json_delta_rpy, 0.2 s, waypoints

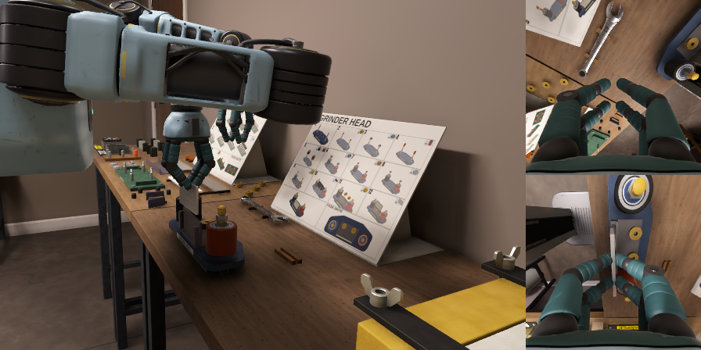R 297 1 150, 0 -4 -100, 100 -1 0, 0, tips 19 -7 130, 19 7 131, -19 8 130, -19 -6 130. L 483 198 207, 0 1 -100, -84 -55 0, 7, tips 19 12 131, 19 -11 131, -19 -11 131, -19 11 131. Base. Camera 62 -745 334, 46 86 -21, 88 -47 3

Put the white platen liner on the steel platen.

{"right": {"position": {"x": 0.0, "y": 2.1, "z": -8.6}, "rotation": {"roll": -2.9, "pitch": -0.3, "yaw": -1.3}, "thumb": {"thumb_x": 0.0, "thumb_y": 23.8, "thumb_z": -15.3}, "index": {"index_x": 0.0, "index_y": -37.3, "index_z": -27.9}, "middle": {"middle_x": 0.0, "middle_y": -34.0, "middle_z": -25.3}, "ring": {"ring_x": 0.0, "ring_y": 32.8, "ring_z": -24.8}}, "left": {"position": {"x": 0.0, "y": 1.5, "z": -0.8}, "rotation": {"roll": -0.8, "pitch": 0.3, "yaw": 0.1}, "thumb": {"thumb_x": 0.0, "thumb_y": 0.2, "thumb_z": 0.0}, "index": {"index_x": 0.0, "index_y": 0.0, "index_z": 0.1}, "middle": {"middle_x": 0.0, "middle_y": 0.1, "middle_z": 0.0}, "ring": {"ring_x": 0.0, "ring_y": 0.4, "ring_z": 0.1}}, "base": {"forward": 0.1, "left": -0.3, "turn_left": 0.0}}
